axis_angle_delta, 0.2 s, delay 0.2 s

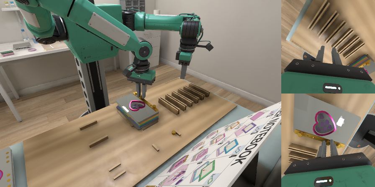R 552 -8 76, 0 1 -100, -88 -48 0, 13. L 592 221 121, 1 0 -100, 51 -86 1, 24. Base. Camera 996 -348 449, -67 50 -55, 60 80 0

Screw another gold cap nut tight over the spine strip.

right position: 0.0 0.0 0.0; rotation: -0.03 0.01 -1.00 5.1; gripper: 0.0
left position: 0.0 0.0 0.0
base: 0.0 0.0 0.0
